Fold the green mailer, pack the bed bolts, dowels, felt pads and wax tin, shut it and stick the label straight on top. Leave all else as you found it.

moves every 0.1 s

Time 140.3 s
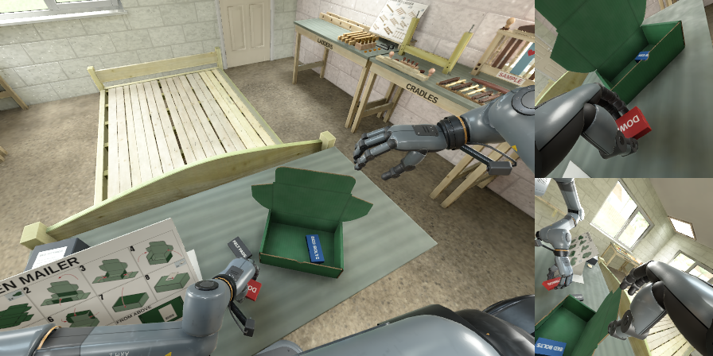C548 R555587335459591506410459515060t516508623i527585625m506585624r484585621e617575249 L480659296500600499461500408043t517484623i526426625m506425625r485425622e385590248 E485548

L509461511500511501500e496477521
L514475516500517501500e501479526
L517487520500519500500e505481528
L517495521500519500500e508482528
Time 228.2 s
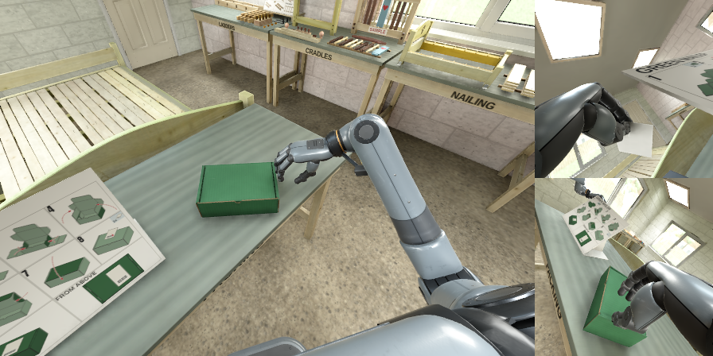C548 R511610348469595503405469508030t517524624i526570625m506570624r485571621e581610275 L310596274495544589503590456000t516456621i524448624m506447623r487453619e392597189 E485548

L499501500
L500496500
L499477497
L498457495
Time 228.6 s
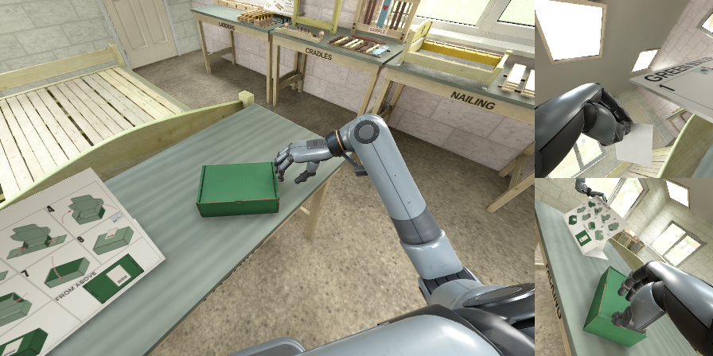C548 R511610348469595503405469508030t517524624i526570625m506570624r485571621e581610275 L309590273495544590503590456000t516456621i524448624m506447623r487454619e392596189 E485548

L498446494e493482486
L499445494e493480486
L502446496501500500500e493480487
L506447501t506480491i499518492m500507497r500501500e494481489
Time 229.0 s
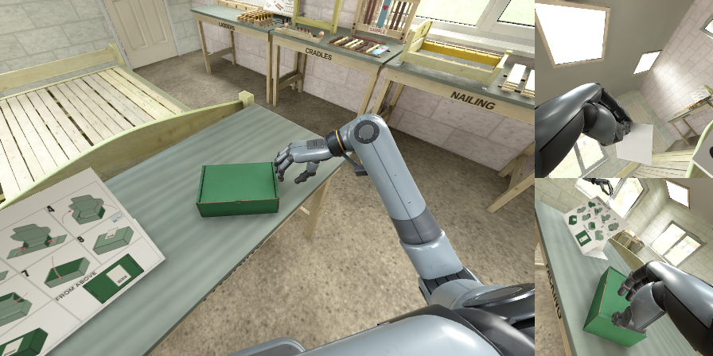C548 R511610348469595503405469508030t517524624i526570625m506570624r485571621e581610275 L310567271495544590503590456000t516456621i524448624m506447623r487454619e388588183 E485548

L516453509501502500500e496484490
L526461518501503500500
L534474526501504500500
L539487531501504500500
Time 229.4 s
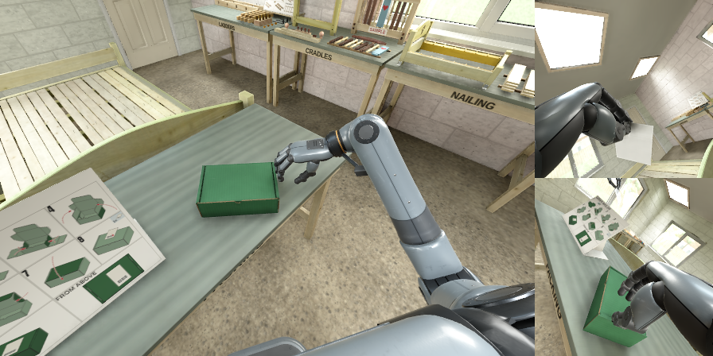C548 R511610348469595503405469508030t517524624i526570625m506570624r485571621e581610275 L322552280500544590500590456000t516456622i524448625m506447624r488454619e388583179 E485548

R500500500 L541497533501505500500e504502496
L542501533500505500500e503500496
L542502533500505500500e501500498
L542502533501505500500e499500501
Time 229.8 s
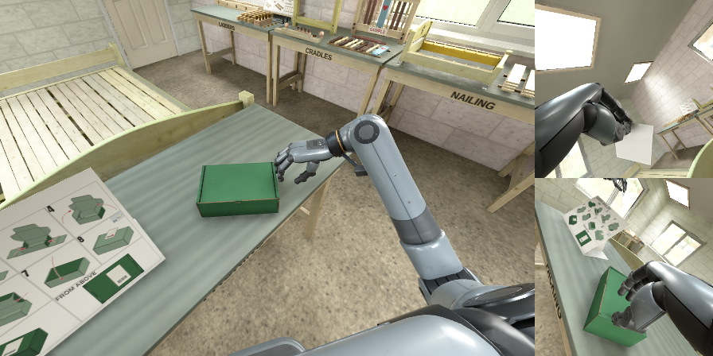C548 R511610348469595503405469508030t517524624i526570625m506570624r485571621e581610275 L340552294506543590498590457000t516456622i524448625m506447624r488454619e389583178 E485548

L542502534501505500500e497498503
L542502534501505500500e495496504
L541502533501505500500
L542502533500505500500
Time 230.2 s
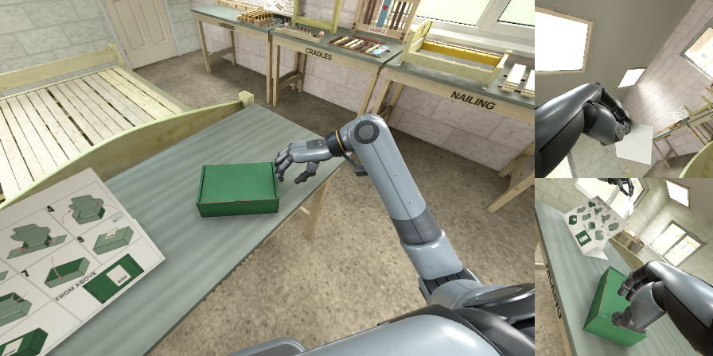C548 R511610348469595503405469508030t517524624i526570625m506570624r485571621e581610275 L356553307512543590495591458000t516456622i524448625m506447624r488454619e387582179 E485548

L542502534500505500500
L542502534501505500500e485486513
L542502534501505500500e484484514
L542502533500505500500
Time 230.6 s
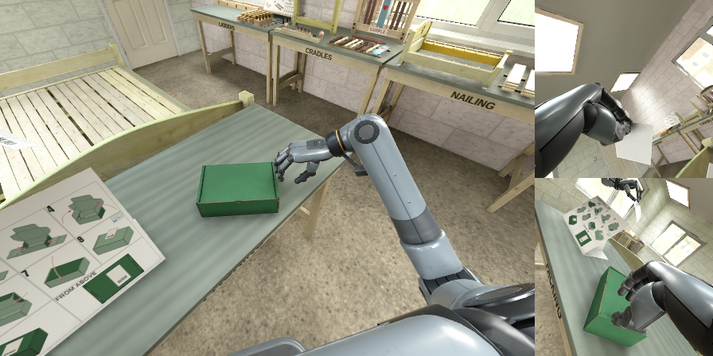C548 R511610348469595503405469508030t517524624i526570625m506570624r485571621e581610275 L375554322518542589492591459000t516456622i524448625m506447624r488454619e381576185 E485548

L542502533500505500500
L542503533500504500500
L543505531501504500500
L545508528501505500500
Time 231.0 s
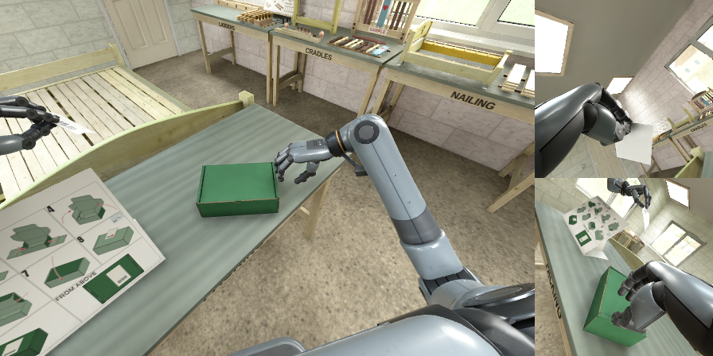C548 R511610348469595503405469508030t517524624i526570625m506570624r485571621e581610275 L396557337525542587489591460000t516456622i524448625m506447624r488454619e373569196 E485548

L546513525500505500500
L545517522500504500500
L546521517501504500500e496504530
L546525513501504500500e499513527
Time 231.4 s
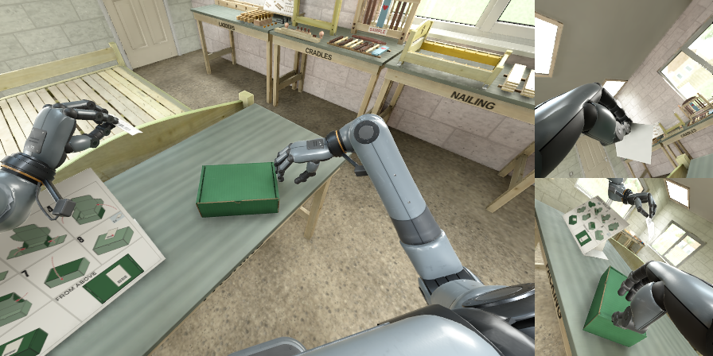C548 R511610348469595503405469508030t517524624i526570625m506570624r485571621e581610275 L415565346530541586486591461000t516456622i524448625m506447624r488454619e370566209 E485548

L545528510500504500500i499518491r500501500e502517526
L545529508500504500500
L545530507500504500500
L544530506500503500500
